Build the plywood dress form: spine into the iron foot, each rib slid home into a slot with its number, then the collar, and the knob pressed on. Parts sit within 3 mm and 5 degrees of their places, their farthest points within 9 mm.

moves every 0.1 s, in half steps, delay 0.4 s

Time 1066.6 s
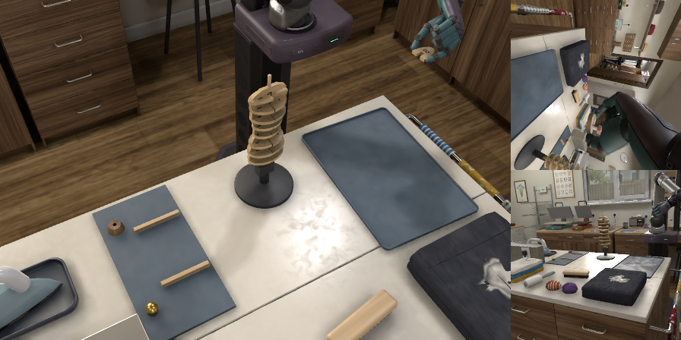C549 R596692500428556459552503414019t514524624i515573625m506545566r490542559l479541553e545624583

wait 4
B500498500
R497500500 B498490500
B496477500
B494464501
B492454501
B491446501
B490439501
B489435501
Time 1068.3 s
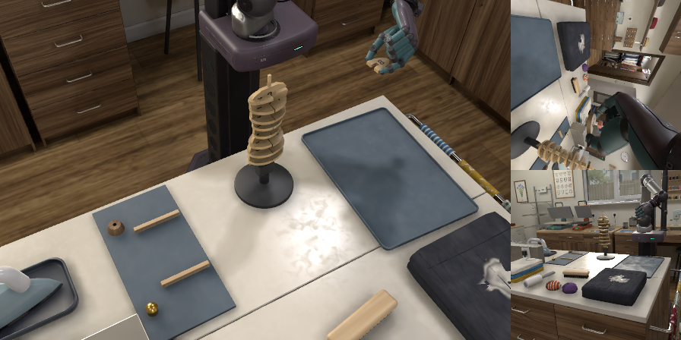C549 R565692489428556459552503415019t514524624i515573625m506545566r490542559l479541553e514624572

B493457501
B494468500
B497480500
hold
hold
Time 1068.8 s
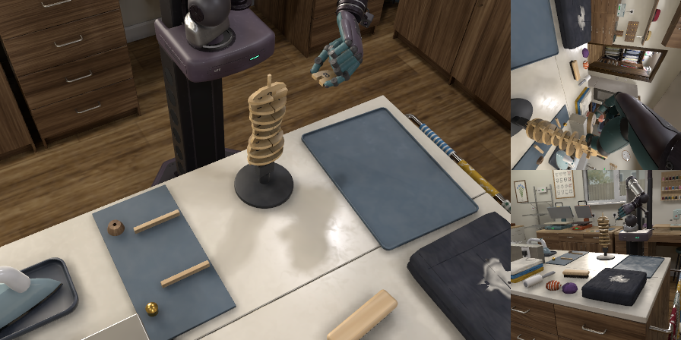C549 R537692478428556458552503415019t514524624i515573625m506545566r490542559l479541553e484624561

hold
hold
hold
hold
hold
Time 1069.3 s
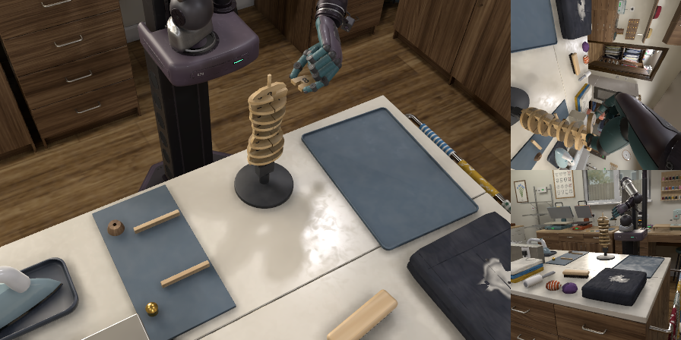C549 R525692474429556458552503415019t514524624i515573625m506545566r490542559l479541553e475624557

hold
R493498499
R490498499
R486498498
R483498498
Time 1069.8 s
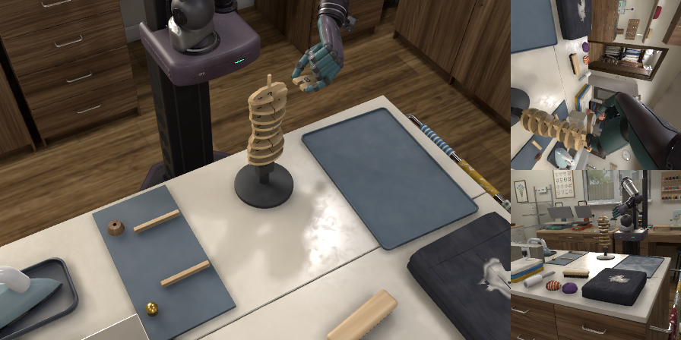C549 R526692474428556458552503415019t514524624i515573625m506545566r490542559l479541553e475624557

hold
hold
hold
hold
R492498500500504500500
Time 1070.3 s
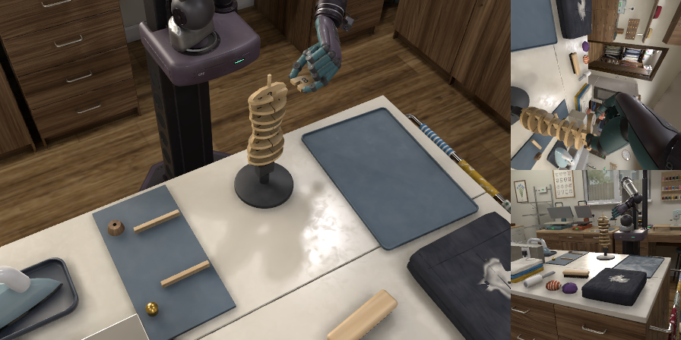C549 R524692474428556458552503415019t514524624i515573625m506545566r490542559l479541553e475624558

R487498499500506500500
R480498498499510499500
R476500497499512499500
R473500494499510499500
R474500493
R475498491501504499500
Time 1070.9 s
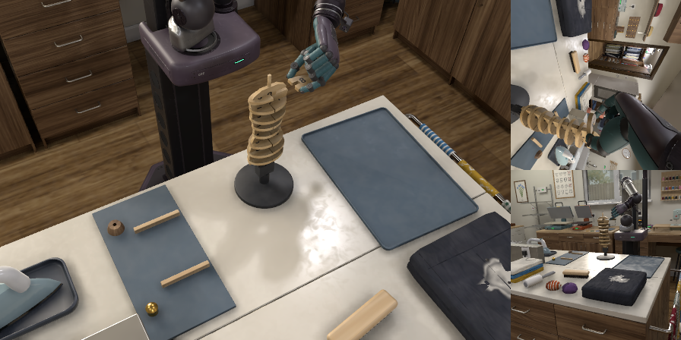C549 R523692474428556460551503414019t514524624i515573625m506545566r490542559l479541553e474624558

R478496491
R480496493
R483496492500500497500
R486498495
hold
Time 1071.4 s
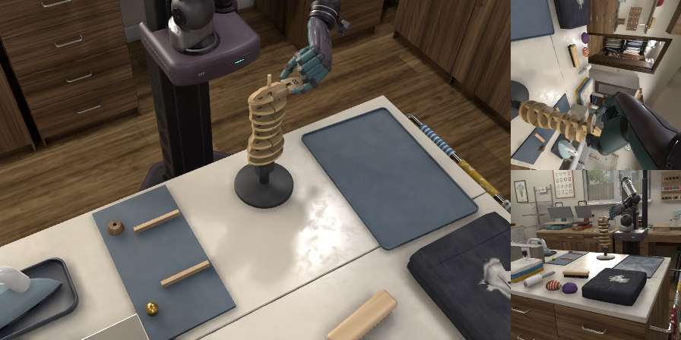C549 R519692473426556463546503411019t514524624i515573625m506545566r490542559l479541553e474624558

R493500499501500499500t501506499r500500501
Rt501507499i500494500r499500500
Rt501508498i500493499m500500499r500500499l500500499
Rt501509498i500492499m500500498r500501498l500501498
Rt501510498i501490498m500500497r500501498
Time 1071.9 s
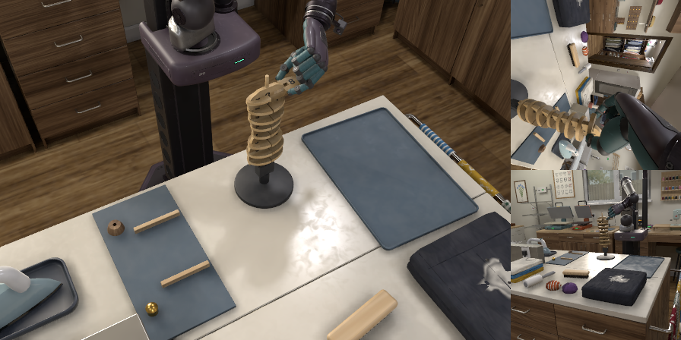C549 R517692472427557463546502411019t514524624i515572625m506545566r490542559l479541553e472623559

Rt501511498i501489498r500501498
hold
Rl500500499
R496500499499500501500
R497502500492500512500
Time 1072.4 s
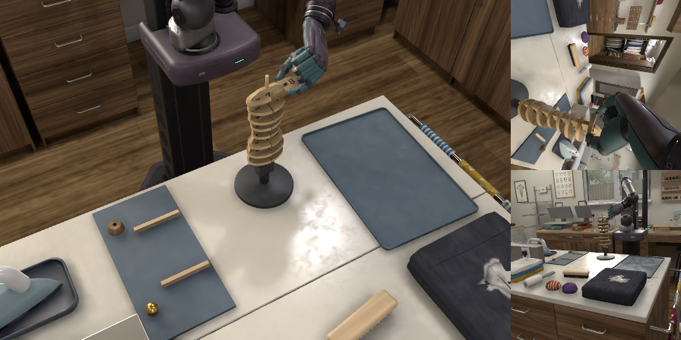C549 R517692472427558464546503411019t515525624i515572625m506545564r490543557l478542552e472623559

R499504501486500522500
R499506501486500522500
Rt500509499i501492499
R496502502496500507500t500503500i500497500
R494500500t500499500i500501500
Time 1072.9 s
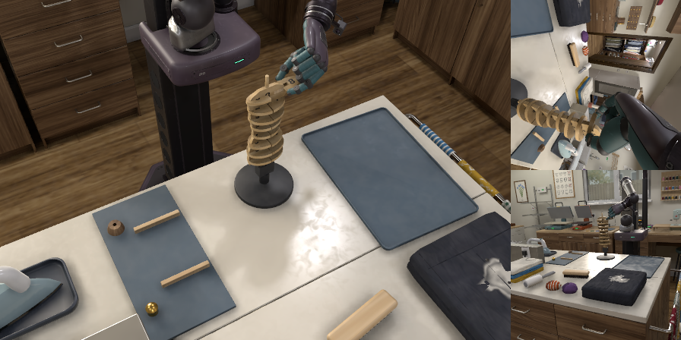C549 R517692472426555463546502411019t515524624i515572625m506545563r490543556l478542551e472623558

Rt500497500i500503500
Rt500495500i500505500
Rt500492500i500507500m500499505r500499502l500499504
Ri500504500m500500506r500498506l500499503
Rm500500506r500499504l501498506
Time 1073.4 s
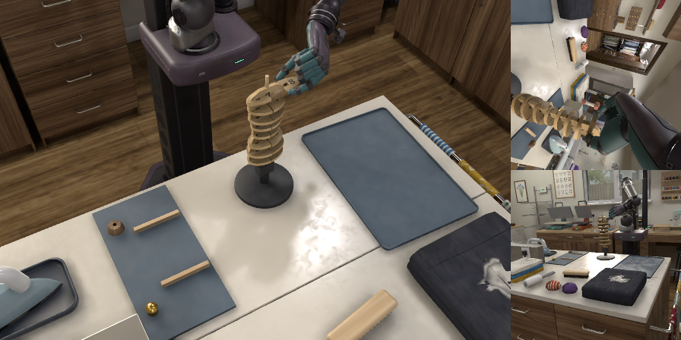C549 R517692472421547460546502411021t515523625i514574625m506545563r490543556l478542551e475624557

Rm500500506l500500503
Rr500500502l500500503
R499498501t500494500i500505500m500500503
R506498505t500483500i500517500r500500502
R518496513t500475498i501522499r500500502l501500501
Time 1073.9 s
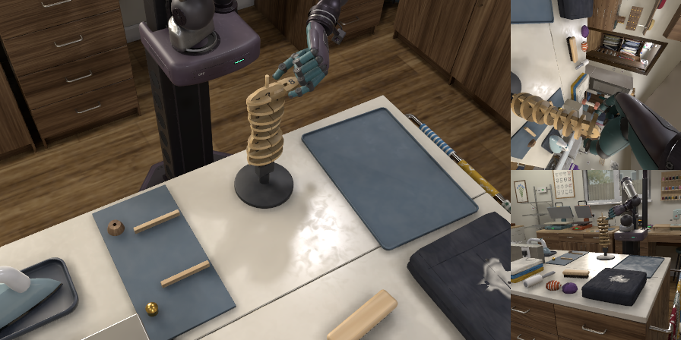C549 R517692471421547460546502411032t515515624i514580625m506544570r490541561l478540556e476624557

R537494525i501518498r500500502
R551492535500498500500i501510498r500500502
R554494538495494503500i500504499l500499501
R547496537488488508500r500499501
R527500530477478511500t500499500
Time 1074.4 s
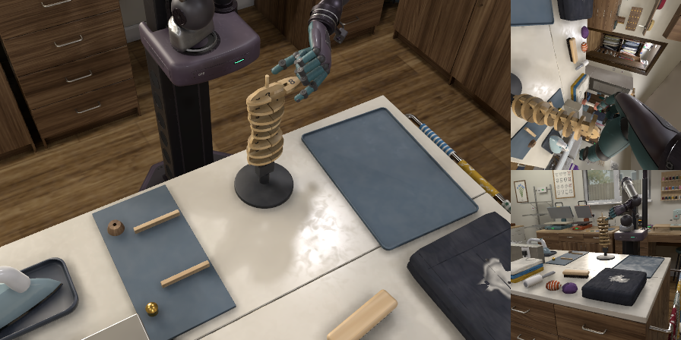C549 R518692472421547460546502411062t515494624i515600625m506544574r490541564l478540558e476624556

R510504525468468512500r500499501
R491506519460456512500
R477508517458444511500
R467510516459434506500
R460510515463428505500
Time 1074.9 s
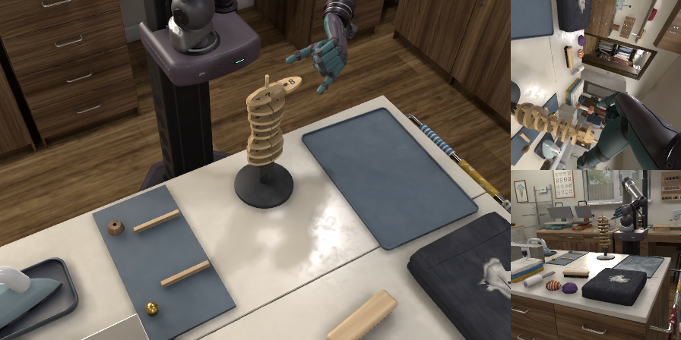C549 R528691478423541452552498415072t515488623i515606624m506544574r490540566l478539559e480625556

R453510514470424503500
R448510513476424503500
R448510510483428504500
R449510508489432503500
R452510505490438505500
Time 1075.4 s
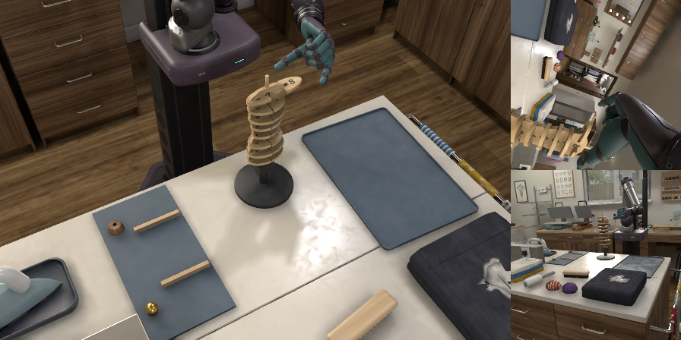C549 R524691480446519418580482443072t515488623i515606624m506544574r490540566l478539559e471623562

R455510502493442505500
R457510499495444506500
R459508498495444506500
R459508495493442507500
R457508494495440509500
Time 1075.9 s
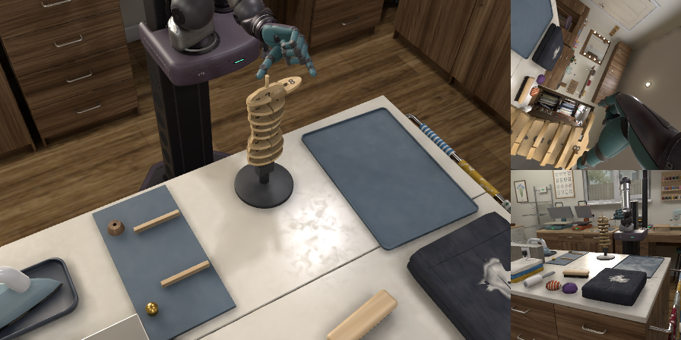C549 R517692480488508401597479487072t515488623i515606624m506544574r490540566l478539559e456622572

R458510490496440510500
R460510485496442510500
R468510482498452509500
R479508481499464507500
R489504485499476504500
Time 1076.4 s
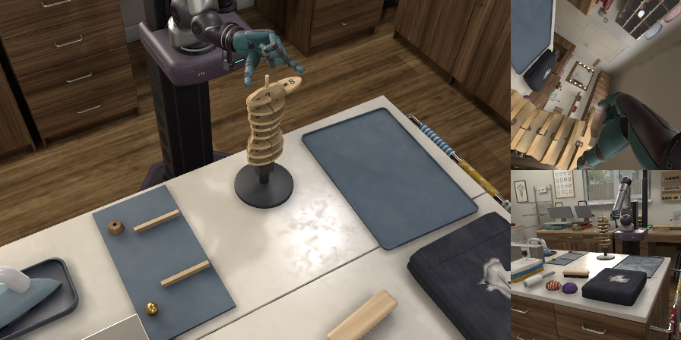C549 R511693479520503402596482520072t515488623i515606624m506544574r490540566l478539559e457622573

hold
hold
hold
hold
hold
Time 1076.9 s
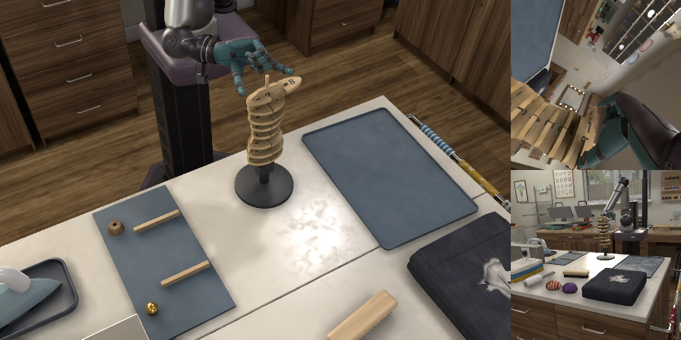C549 R506694476549504413587488548072t515488623i515606624m506544574r490540566l478539559e463622560

hold
hold
R501500501
hold
hold
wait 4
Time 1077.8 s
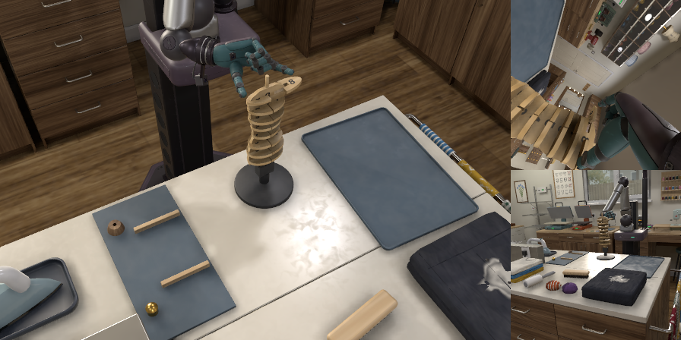C549 R506694476550503414586488550072t515488623i515606624m506544574r490540566l478539559e464622558

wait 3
Rt501497499i501504498m500501505r500500501
Rt499489496i503512494m498510522r499501513l501499505
Rt499483491i504517490m497544540r496524541l499507530
Rt501481487i505520485m496576529r494564544l494541545
Rt501487489i503512490m498572508r496587519l488578523
Rt501493493i502507494m502543493r500565496l491575492
Rt499498497m502516494r503529490l496540482
Ri500501499r502508495l502512489
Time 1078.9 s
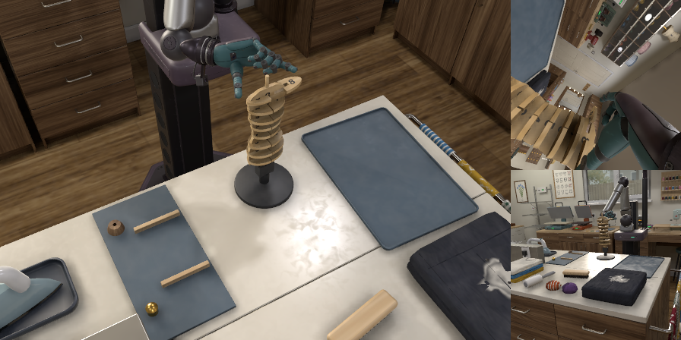C549 R507694476550503414586488550096t514473616i519620616m503570610r488551598l479540581e464622558

Rt500503502i500496503m500498502r501499501
R503500494t500505503i500495503m500497501
R505498486501500499500t501502502i500497502m500497502
R511498475503500497500t500506504i500496502m500497501r500499501
R514498467t500499500i500501500m500501500
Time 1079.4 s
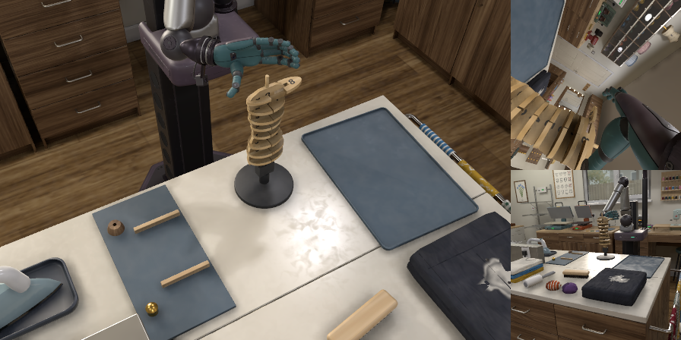C549 R507694476550503414586488550096t515464607i521630607m504630609r487629605l469621588e464622558

R516498461501500496500t500505503i500497502m500499501
R518498459501500496500t500497498i500502499m500501500l500499502
R516498464501500496500
R513498471501500496500t500500501i500498503m500496504r500496504
R512498487499500499500t500502501i500499501m500499500l501497503
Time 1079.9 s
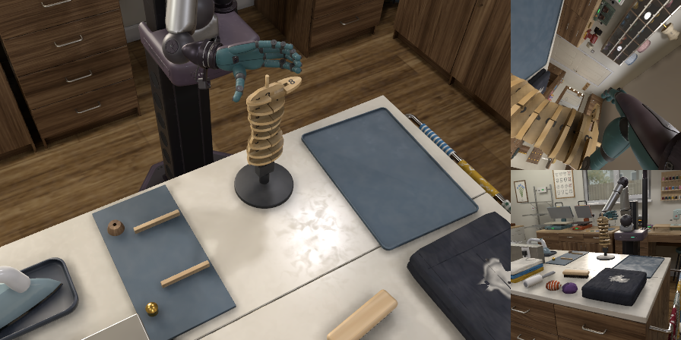C549 R508694472550504414586487549096t515469611i521625611m504627611r487627607l470622586e465623556

R511500499499500501500t500511506i500494503m500496501
R507500507t500503502i500497502m500499501
R502500507t500502502i500496503m500498502r500495504l501496504
hold
Rt500502501i500496502m500498501r500495503l501496504
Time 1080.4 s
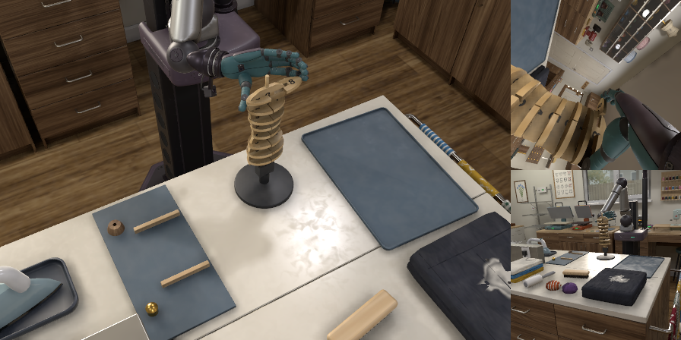C549 R511694466550503414586485549096t515470612i521624612m504625613r487624611l471619590e468624550

Rt500504502i500496502m500498501r500497502
Rt500505503i500495503m500497502r500497501l500498502
Rt499506503i500494503m500497502r500497501l500498502
Rt500508504i500493504m500497502r500498501l500498502
Rt500509504i499492504m500497502r500498501
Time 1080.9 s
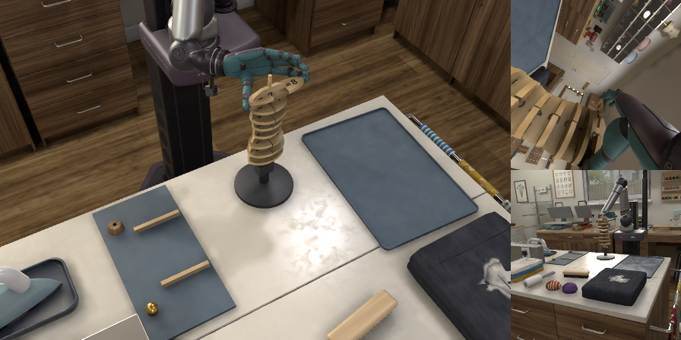C549 R512694467550503414586486550096t515473614i521621615m504622615r488618615l472614595e468624551

R497498503t500510504i499491504m500497501r500498501l500498501
R497498503499498499500t500500501i499497501m500501500r500505497l500504496
R497498503t500499500i499497502l500504497
R499498501500500497500l499506495
Rt498500500i499495503m500501500
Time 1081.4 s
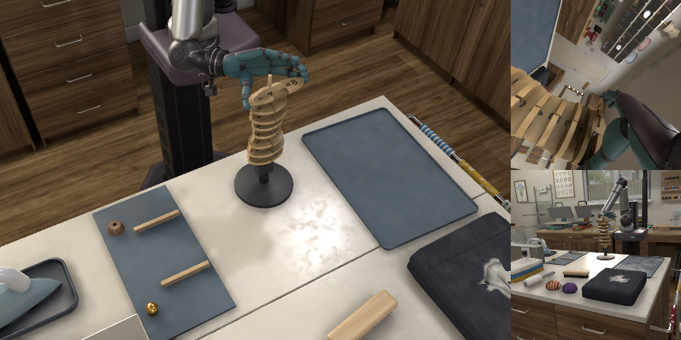C549 R512694467550503414586486549096t515475616i522621615m504617618r488614617l472611597e468624551

Rt499501500i499494503
hold
Rt500502500i500494503r500496503l500498501
Rt500506502i500493503m500499500r500494504l500496503
R497498500t499511505i500491504m500497501
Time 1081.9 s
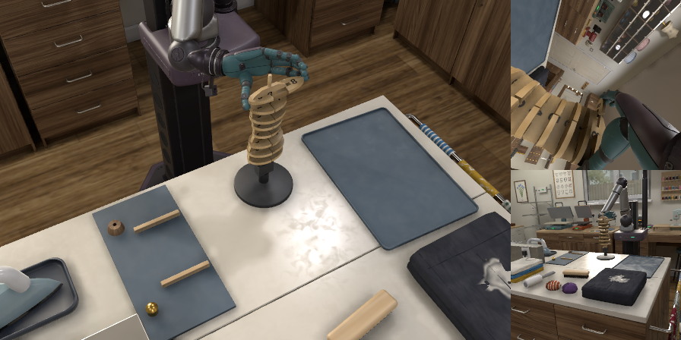C549 R512694467550503414586485550096t515474616i521621615m504619618r488619614l472614595e468624550

R494498500t499517507i499488505m500495501
R493498499t500519507i499487505m500496501
Rt500527508i499482507m500495501
Rt500530507i499480507m500495501l499503498
Rt500527507i499480508m500496502r500499501l499502499
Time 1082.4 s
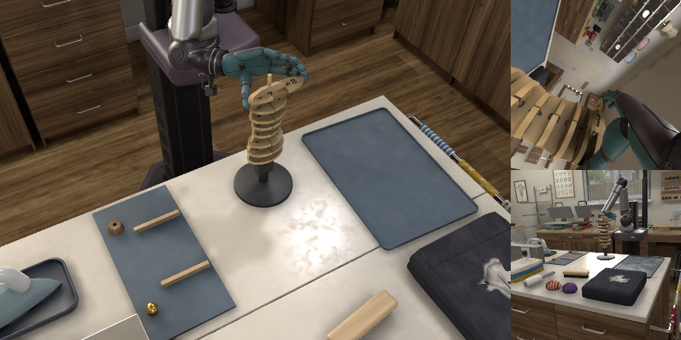C549 R512694467550503414586485549096t515475616i522621615m504617618r488614618l473608600e468624551

Rt500521505r500498501l499501499
Rt500516504i498484506r500498501
Rt500492497i499499501m500506500r500504498l500504497
Rt500490496m500506499
Rt500491496r500503498
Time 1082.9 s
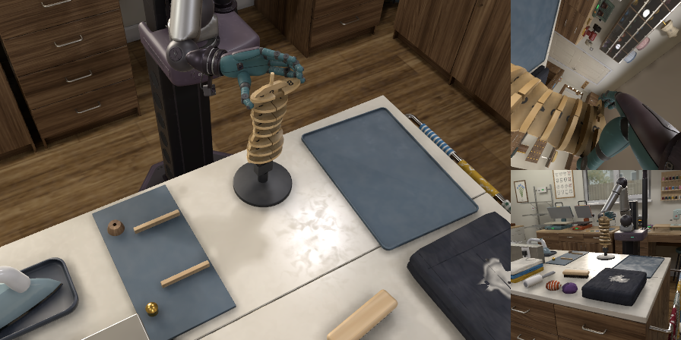C549 R511694467550503413586485549096t515486620i522616618m504610620r488613618l472609599e468624551

Ri499498501
Rt500501500
R496500502
R488498505501502496500
R479498505503504494500t500502501i500497501r500497502l500497502
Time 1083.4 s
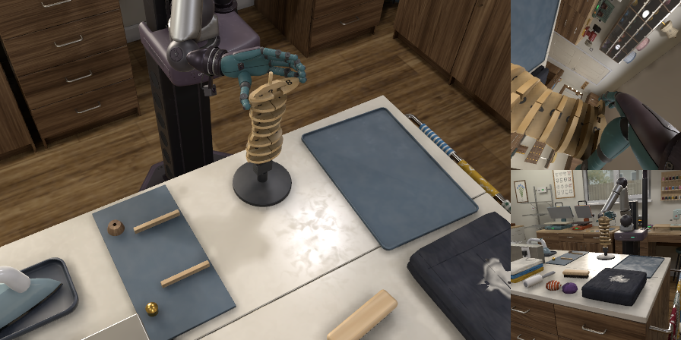C549 R511694467550503414586485550096t515477617i521616619m504615620r488616617l472613596e468624550

R479498505t500505502i501495502m500499500r500494504l500494504
R485498505t500513504i500491503m500497501
R489500503500500500500t500520506i500488505m500494502
R490500502499500501500t500519505i500487504
Ri500486505m500496501r500499500l500499501
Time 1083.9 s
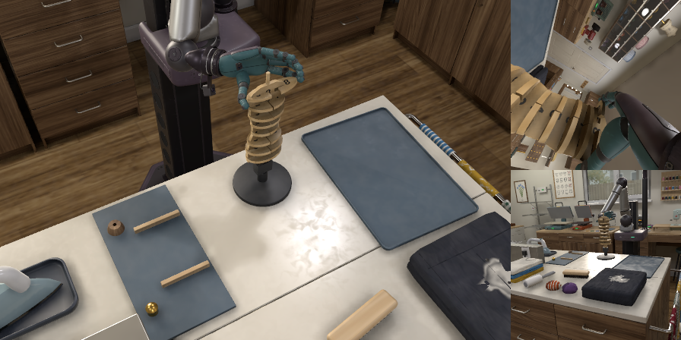C549 R509694467550502413586483549096t515479618i520614619m504615620r488614618l472611598e468624550

R494500500t500495499i500499501m500504500r500505497l500504497
Rt500493497r500505497
Rt500496499i499499501m500503500r500499500l500499500
Ri500496502m500499501r500499500l500500501
Rt500502501
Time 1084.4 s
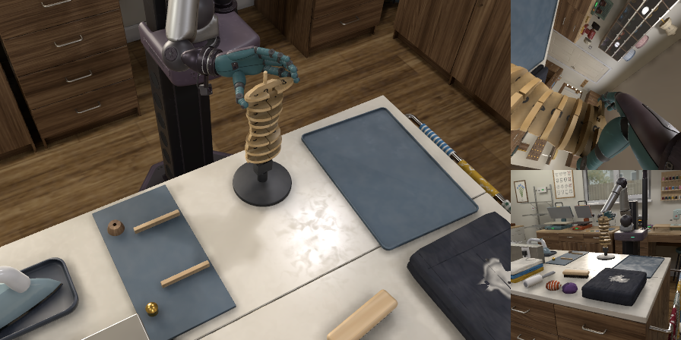C549 R508694468549502413586483548096t515486621i522613620m504609622r488609620l472607600e467624550

R496500502499500501500i500496502
R494502500t500504502i500495501m500497501r500498502l500497502
Rt500507503i500493503r500493503l500494504
R494500500t500517505i500488504m500495501
Rt500527505i500483505m500493501
Rt500524504i499483505
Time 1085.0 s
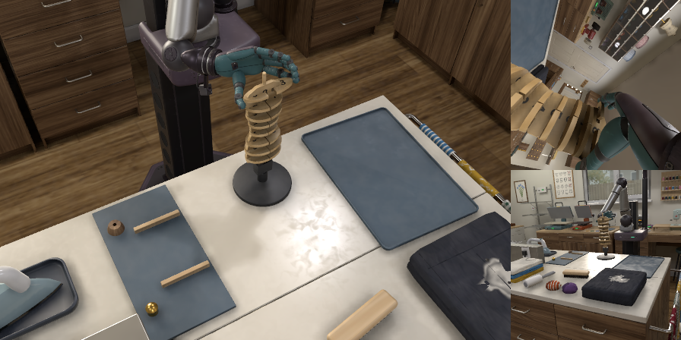C549 R508694468549502413586483548096t515481619i521613621m504612622r488612618l472610599e467624550

R499498501500498500500t500520504r500499500l500499501
Rt500494499i499498501m500505500r500504499l500503498
Rt500493498
Rt500494498i499497501l500504497
Rt500497499
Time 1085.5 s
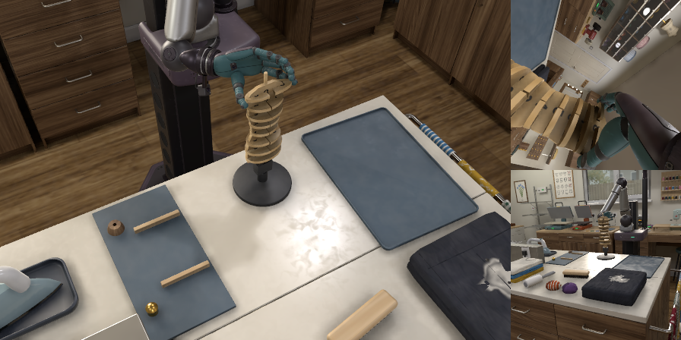C549 R507694467549502413586484548096t515490623i522610622m504604624r488605621l472604603e467624550

R497500500t500500501
Rt500502501l499504498
hold
R499500504499498501500i500499501
R502500507499496501500t500504501i500499500r500495501l500495503
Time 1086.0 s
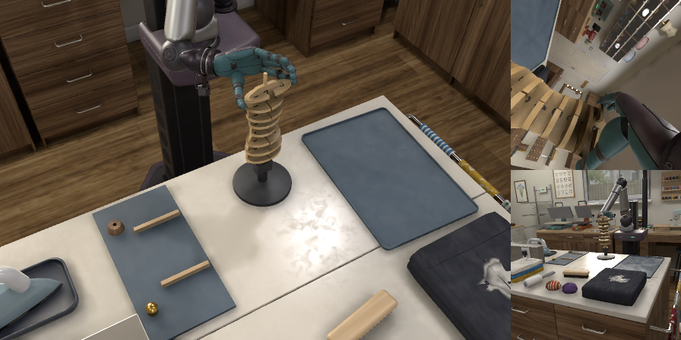C549 R507694468550502413586484549096t515483621i521608623m504609624r488609620l472605602e467624550

Rt500510503i500496501m500498500
Rt500520505i500492502m500495501
R500498503500498500500t501530505i500486503m500492501
Rt501535504i499480504m500491501
Rt501529504i498479505m500495501
